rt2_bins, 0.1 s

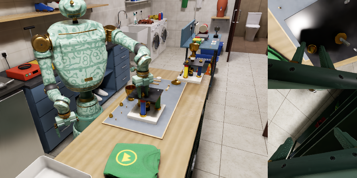R 374 -235 806, 0 0 -100, 0 100 0, 110. L 585 179 1040, 0 1 -100, 7 100 1, 36. Base. Camera 1391 -341 1581, -77 44 -46, 51 86 -3

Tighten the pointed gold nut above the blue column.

0 128 128 128 128 128 128 0 128 128 128 129 126 167 171 128 128 128
